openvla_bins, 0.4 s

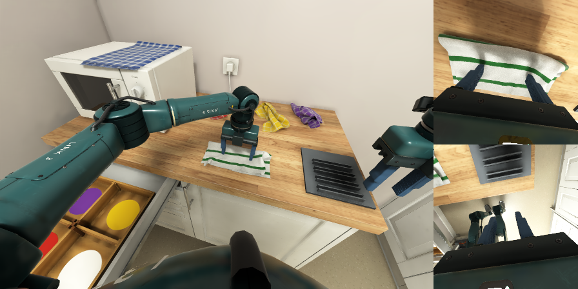R 326 80 310, 1 75 66, 97 15 -18, 40. L 74 32 581, -1 74 67, 96 20 -21, 90. Base. Head 8 42. Camera 587, 0 -74 -67

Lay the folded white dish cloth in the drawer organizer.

128 128 128 128 128 128 93 127 136 133 128 128 128 209 128 128 128 128 128
